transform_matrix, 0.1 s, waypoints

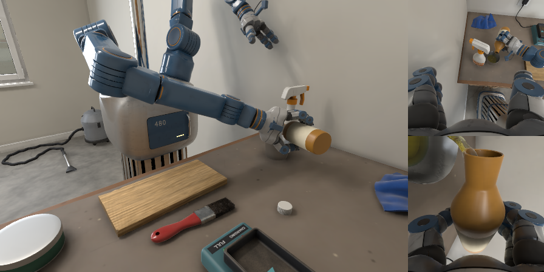R 603 188 1017, 59 73 -34, 7 38 92, 55, tips 0 -39 115, 16 38 117, -15 40 117. L 329 331 1271, 68 3 -73, 12 -99 7, 115, tips 0 72 116, 15 -71 117, -15 -71 117. Camera 910 -397 1262, -73 57 -38, 61 79 -1
right matrix: -0.801 0.068 0.594 0.603 0.572 0.375 0.729 0.188 -0.173 0.925 -0.339 1.017; gripper: 0.055; thumb: 0.000 -0.039 0.115; index: 0.016 0.038 0.117; middle: -0.015 0.040 0.117
left matrix: 0.723 0.117 0.681 0.329 0.136 -0.990 0.025 0.331 0.677 0.074 -0.732 1.271; gripper: 0.115; thumb: 0.000 0.072 0.116; index: 0.015 -0.071 0.117; middle: -0.015 -0.071 0.117

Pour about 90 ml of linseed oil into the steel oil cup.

right matrix: -0.807 0.101 0.582 0.604 0.575 0.361 0.735 0.187 -0.135 0.927 -0.349 1.016; gripper: 0.040; thumb: 0.000 -0.015 0.106; index: 0.015 0.019 0.111; middle: -0.014 0.019 0.111
left matrix: 0.723 0.117 0.681 0.329 0.136 -0.990 0.025 0.331 0.678 0.074 -0.731 1.272
